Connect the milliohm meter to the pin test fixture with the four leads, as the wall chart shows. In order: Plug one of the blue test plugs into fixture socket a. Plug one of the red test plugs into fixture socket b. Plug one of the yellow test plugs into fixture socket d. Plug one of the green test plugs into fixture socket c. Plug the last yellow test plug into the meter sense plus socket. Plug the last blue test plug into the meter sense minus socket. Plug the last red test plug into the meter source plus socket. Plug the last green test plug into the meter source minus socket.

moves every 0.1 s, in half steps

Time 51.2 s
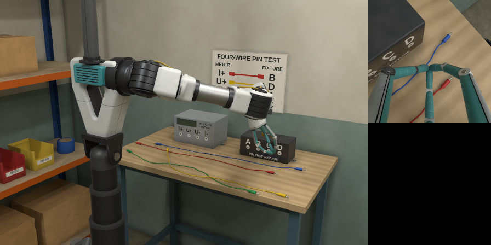C517 R602661665548588502485511402000t500492700i505502701m495503700e562582575

Rt500505500
Rt500505498i492496496m507496497
R501498498501502498500t500504498i493496496
R511500496503508500500t500497499i500500498m500500499
R527504491506516499500t500490500i509505499m492505499
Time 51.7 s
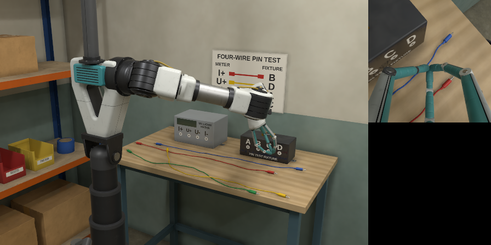C517 R602662665548588502484511402001t500492699i506503700m494503700e561582575

R552512485508528499500t500487500i512508500m487507500
R572518480510534497500t500490500i511507500
R587522476511538499500
R592522476511540499500i502501500
R592522476511540499500
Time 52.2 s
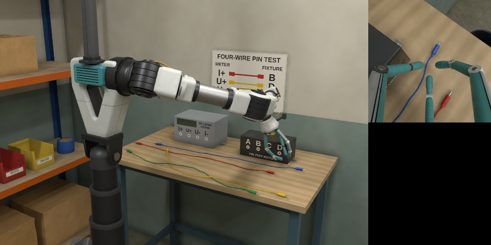C517 R618666661548588497461518410028t500480699i518510699m482510700e561584577

R583520478511538499500
R565514482510532497500
R543508488508524496500
hold
hold
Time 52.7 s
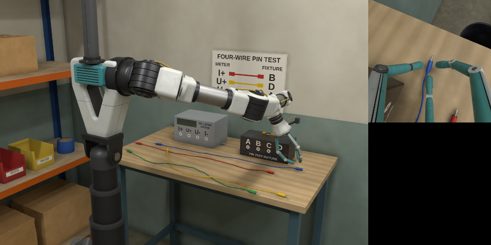C517 R630669658548587492445523420028t500480699i518510699m482510700e560585582

R500496500
R497496500500500500500
hold
hold
R496512499
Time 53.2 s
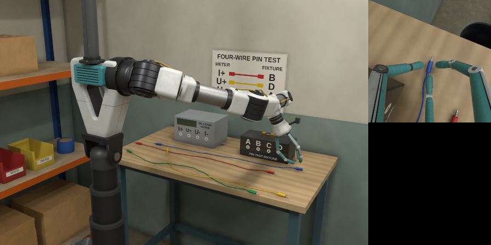C517 R630669658548587492445523420028t500480699i518510699m482510700e560585583

R497526498
R497540498
R498542499
R497540498
R496534499t500502500i498498500m503499500
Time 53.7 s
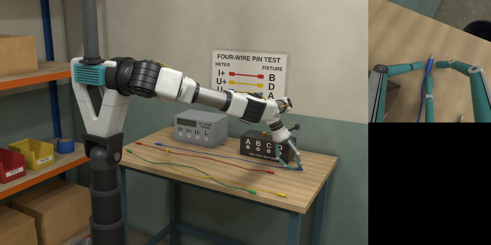C517 R630677658548587492445523420027t500480699i518510699m484509699e558588584

R496524499t500505500i496497500m505497500
R496518499i496498500m502499501
R500514497t500505500i496498500m501499502
R501512496t500499500i496498500m500500502
Ri496498500m499500503
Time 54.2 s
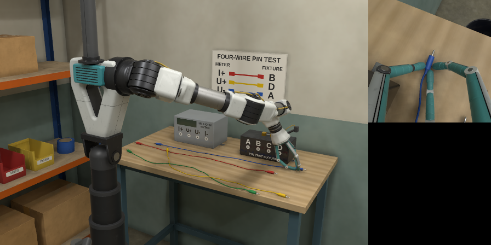C517 R629679658548587493445523420011t500482700i511507699m496503697e558590586

Ri496498500m499500503
Ri496498500m493503503
R501506496i496497500
Ri495497500
Ri495498500
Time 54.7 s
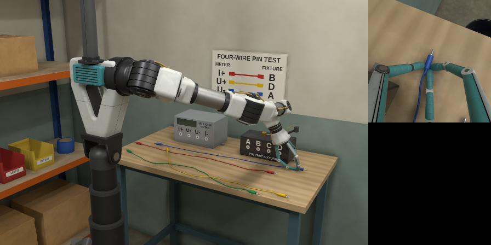C517 R630680658548587492445523420008t500481700i508504700m496502697e558590586

Ri495498500
Rt500502499i497499499m496502502
Rt500513495i484491492m510494496
Rt500525490i470484484m524487488
Rt500532487i461479477m532482481
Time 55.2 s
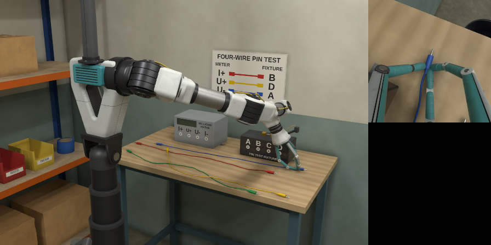C517 R630680658548587492445523420004t500484698i506503699m498502696e558590586

Rt500530488m530481482
Rt500528489
Rm529481482
R496502499i462480478
R495496496
R491484495500494500500
R482466494500488500500
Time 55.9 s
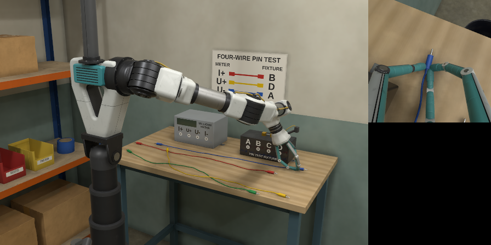C517 R630680658548587492445523420003t500485698i506503699m499502696e558590585

R467444494498476499500t500525491i466481481m526483485
R446428498498466499500t500519494i472485486m519487490
R426424503496458499500
R409426510494452498500
R396438516494452498500t500522492i469483483m523485487
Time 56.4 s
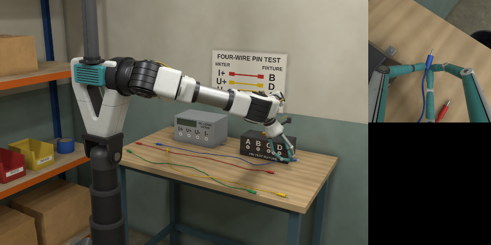C517 R620667658550587502466522409004t500485698i506503699m498502696e561584572

R387454521494450498500t500526490i465481479m527483484
R386472523496452499500t500528488i462479476m530481481
R387486528494452501500m530481482
R390494531494452501500
R393496536494450498500t500524491i465480479m526483484
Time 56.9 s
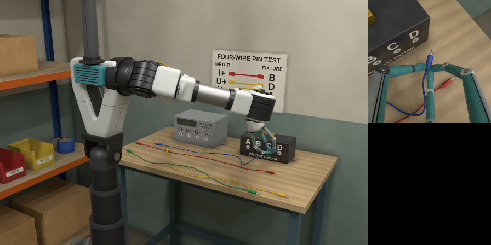C517 R597661664548586516499519402003t500486697i505503699m498503696e562581565

R395498540494450498500t500518495i472484485m520487490
R400498544494452498500
R405502547496452499500t500518494
R417506552496452499500t500519493i473484486
R434514552496450499500
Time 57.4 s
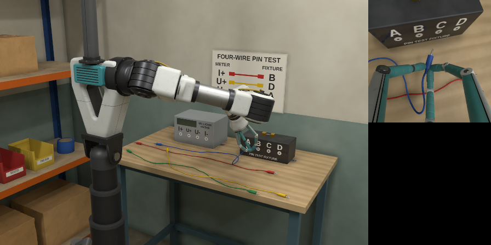C517 R577662674541586528533515407004t500485698i506503699m498503697e562583567

R452520552496450499500e498504522
R474524546496450499500i473484485
R493524538496452499500m520487489
R503520528497456498500
R506516518498462499500
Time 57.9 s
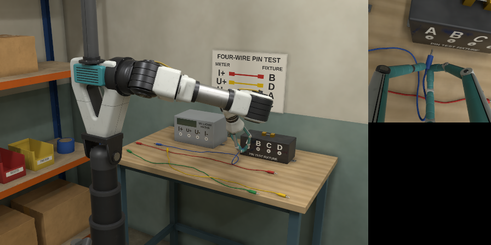C517 R571667684531587538563511423004t500485698i506503699m498503697e561584571

R504508511498472499500
hold
hold
hold
hold
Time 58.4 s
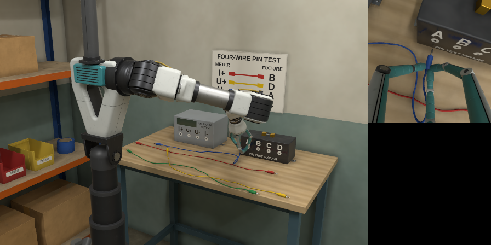C517 R572668686526588540572510431004t500485698i506503699m498503697e561584570

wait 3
R496498499
Ri472484484
hold
hold
R502498507
R507498513500498500500
R511496519
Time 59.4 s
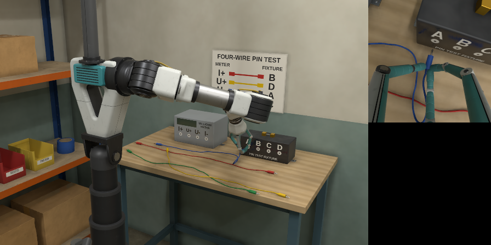C517 R573669687526588540572510431004t500485698i506503699m498503697e561584571

R512496520t500518494
R511496521
R511496519
R508496519
R508496516
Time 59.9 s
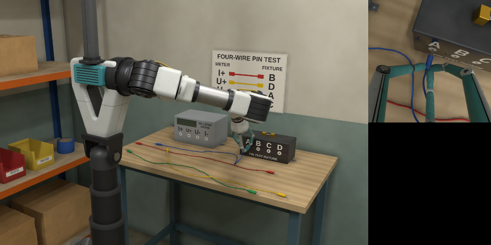C517 R575668691526588540572510432004t500485698i506503699m498503697e561585574

R506496515
R508496516498500499500t500519493i472483484m522486488
R509494517t500522492i468481482m526484486
R509496517t500525490i465479479m529482483
R509494517t500526489i464478477m531481481
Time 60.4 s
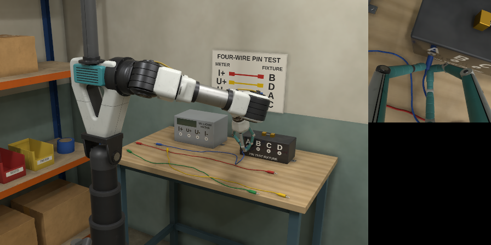C517 R577669693525588539572509432003t500485698i504504699m497503697e560585577

R511494519503500500500t500526490
R511494519
R511494519
R509496515
R506496512
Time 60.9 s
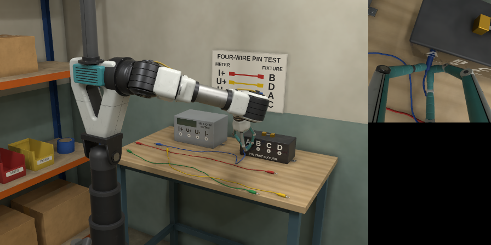C517 R577668694525588540573510432003t500486698i504504699m497504697e560585579

R504498508
R499498502t500524491i465476477
R497498498t500527488i465477477
R495498494
R495498494
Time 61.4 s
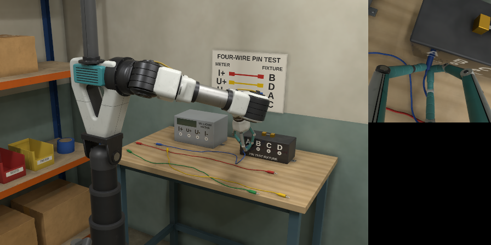C517 R577668694525588540573510432003t500487697i504504699m497504697e560585578

hold
Rt500520493i472483484m523485488
R495498496t500518494i474484486m520486490
Rt500521493i470482483m524484487
Rt500525490i466480479m527482484
Rt500513495i482490491m514491493
R496498499t500500499i500501500m500500501
R497498500t500499500i501501500m499501500
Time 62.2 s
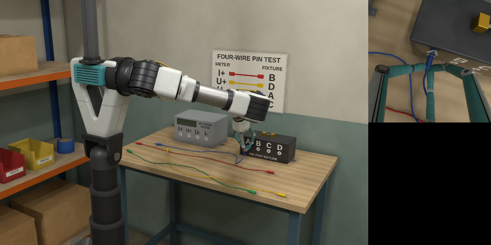C517 R577668694526588540572510432007t500484698i507505700m498504697e561585577

R497496500t500499500i501501500m498501500
Rt500499500i501500499m498500499
Rt500498500i501501499m497501500
Rt500493501i507504500m488505502
Rt500493501i509505500m486505502
Rt500496501m491504502
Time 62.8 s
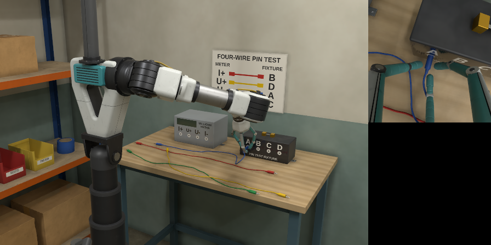C517 R577668694525588540572510432027t500476699i515510699m484509698e560585577

Rt500500501i504501500
Rt500502501m499500501
R497494498t500503500
R495488496
R495480494500502500500
R489466489500510500500
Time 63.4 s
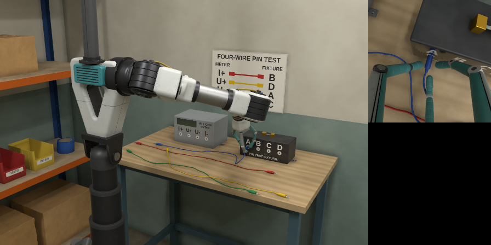C517 R577667693526588540572510431028t500479699i517510699m483510700e561585577

R486454482500520500500
R482446474500532500500
R485448463498540499500
R492456455498546499500
R501468453498548499500
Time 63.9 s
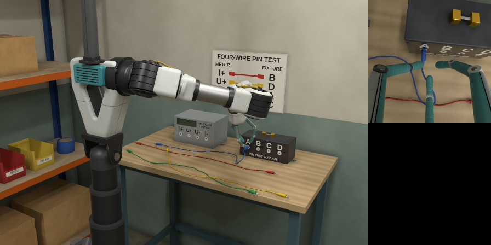C517 R575658686535588533554510416028t500479699i517510699m483510700e562581575

R511480450500550500500
R519490449500550500500
R525496448499550502500
R527498450497550500500
R528498451497550500500
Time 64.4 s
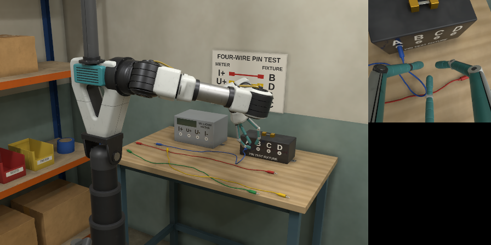C517 R581656675543588519521510403028t500479699i517510699m483510700e562581574

R527498452498550499500
R530498452500550500500
R530498452500550500500
R530502452500550500500e500496503
R530508452498550499500
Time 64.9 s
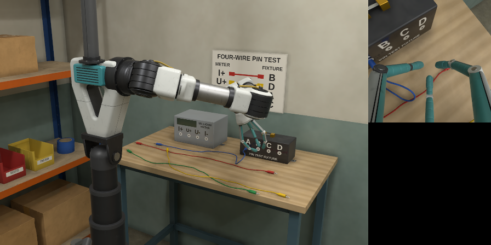C517 R588657664547588503486510402028t500479699i517510699m483510700e562581574

R528518454498550499500
R528528454500550500500
R528538454500550500500
R529542457500550500500
R524540463498548499500
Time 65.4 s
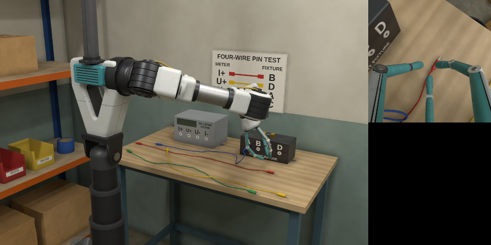C517 R594664654544589486453510413028t500479699i517510699m483510700e561583576

R517536472498546499500
R511526483500540500500
R503516492500530500500
R501508496500518500500
hold
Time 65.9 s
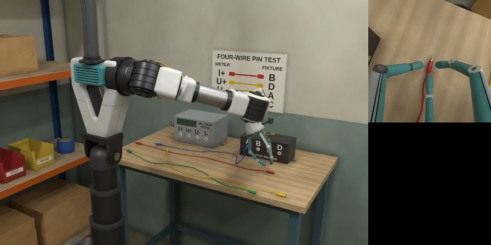C517 R596669651540589476434509426028t500479699i517510699m483510700e560586580

hold
hold
R495512496
R495526494500500497500
R495538491
R495540491
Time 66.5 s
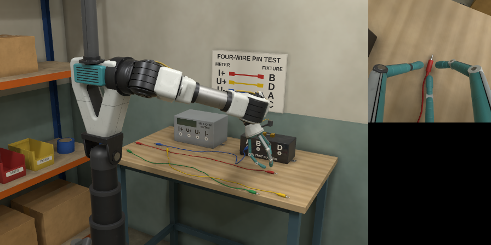C517 R596672650540588475433510426028t500479699i517510699m483510700e559588581

R495538494501498498500
R495534496t500502500i498499500m503499500
R496526499t500504500i496498500m505498500
R497516500t500504500m503498500
R498512499t500504500i496498500m501498501
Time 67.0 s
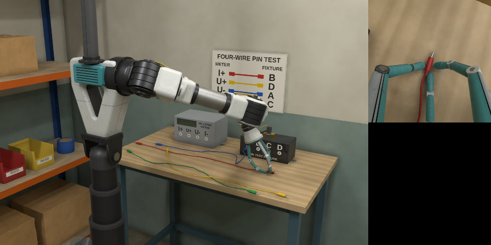C517 R595679649541588476434510426017t500483699i514508699m492507697e558590581

R500510497t500504500i496498500m499498502
Rt500500501i496498500m498499503
Rt500499500i496497500m498499503
Ri496497500m493502503
Ri496498500
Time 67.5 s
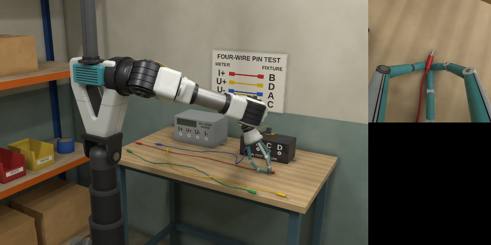C517 R595679649541588476434511426009t500483700i509505700m497504697e558591581

Ri495498500
Rt500507498i492496497m503496500
Rt500519493i479487489m517488493
Rt500529488i467480480m529481484
Rt500531487i465478478m531480481
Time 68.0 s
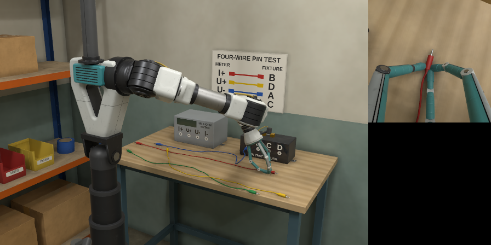C517 R595680649541588476434511426004t500485698i506504699m498503696e558591581

Ri465478478
Rt500529488
hold
R498500499
R498494499
R498480499500496500500
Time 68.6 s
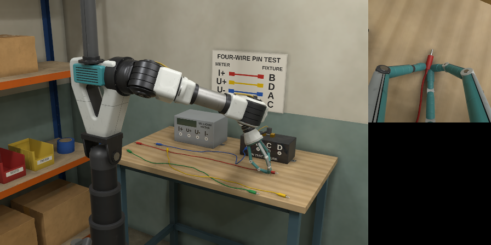C517 R595680649541588476434510425004t500485698i506504699m499503696e558591581

R494464501500488500500
R491444505500478500500t500522492i473483484m522485488
R487430510500466500500t500520493i475484486m519486490
R482426516500458500500
R477430523500454500500
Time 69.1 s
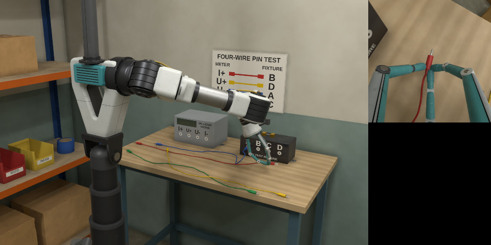C517 R594668652545588485450511414004t500485698i506504699m498503696e560586576

R475442529500452500500
R475458532498452499500
R475474532498452499500
R475484532500452500500
R475492532500450500500
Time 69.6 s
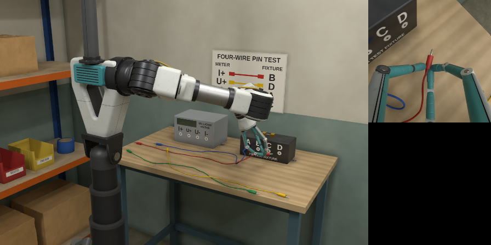C517 R590662659548588500482510402004t500485698i506504699m498503696e562582572

R475496532500450500500
R475498532501450498500
R475496532501452498500
R477496533500452500500
R476498534502452501500t500520493i475483485
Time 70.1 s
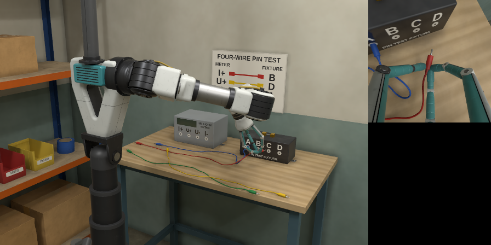C517 R585662667545588516516510402004t500485698i506504699m498503696e562581568

R480502535502450501500
R483506535502450501500
R490512533501450498500
R495520532501452498500
R501524528501452498500
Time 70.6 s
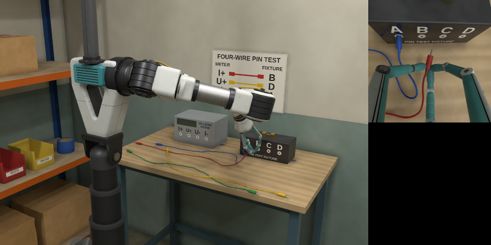C517 R583664675537588531549510413004t500485698i506504699m498503696e562581566

R506526522500452500500
R506522515500454500500
R505516509500462500500
R504508505503474500500
hold
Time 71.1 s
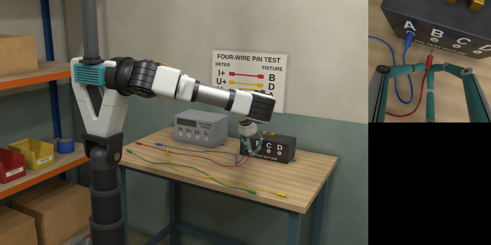C517 R584669679527588540570510430004t500485698i506504699m498503696e562582564

hold
R497496500500498500500
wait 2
Ri474482485
hold
R501496506
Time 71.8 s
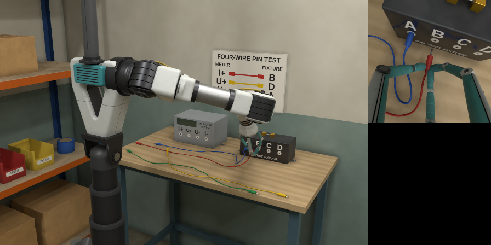C517 R584669679526588540571510431004t500485698i506504699m498503696e562582563

R505496514497502500500
R508496519
R510496523496502502500
R510496523
R510496520
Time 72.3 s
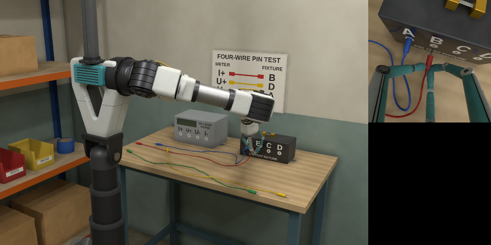C517 R586669682526589538571510430004t500485698i506504699m498503696e562583568

R508496516
R506496515
R506496515
R508494516t500519494e501496516
R508494519t500522493i472479482m524484487
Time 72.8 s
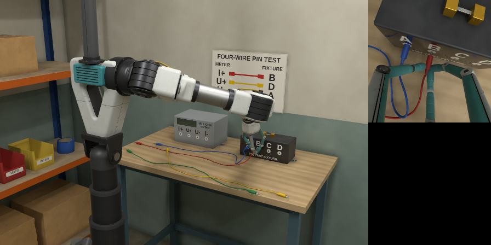C517 R588668685526589538571510430004t500485698i506504699m498503696e561583571

R506496518501500498500t500525491i468477479m527482484
R506494518t500529488i465476476m531481481
R508494519i466476477
R510494520
R510494520t500527489m531480481
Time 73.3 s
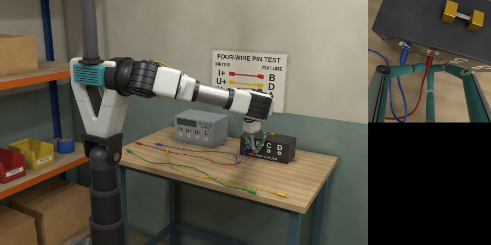C517 R589668687526589538571509430004t500485698i505504699m498503696e561583573

hold
hold
R501494508
R498494503t500529488i465479478m531480482
R494496498
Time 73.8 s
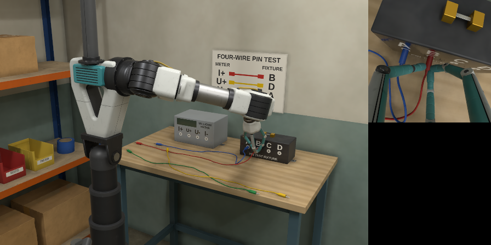C517 R589669687526589538571509430004t500486698i505504699m498504696e561583573

R492496494
hold
R494496495
Rt500526490i468480481m527482485
Rt500529488i464478478m530480482
Ri464478477
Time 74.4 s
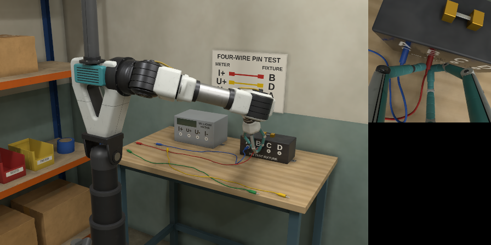C517 R589669687526588539571510430004t500486698i505504699m499504696e562583572

hold
Rt500515495i481488490m516489492
R497496498t500500501i500500501m500500501
Rt500499500i501500500m499500500
R497494500t500499500i501501500m499500500
R497494500t500499499m498500499
Rt500498499i501501499m498501500
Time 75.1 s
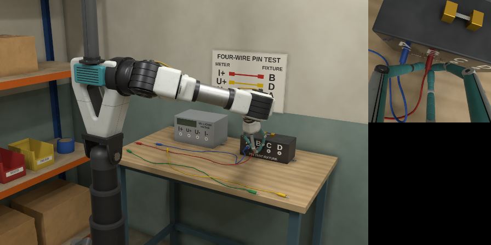C517 R589668687526588539571510430010t500483698i508506700m496505697e562583572

Rt500494500i508504499m489505501
Rt500494501i509505500m485506502
Rt500497501i507503500m489504502
Rt500501501
Rt500503501i501500500
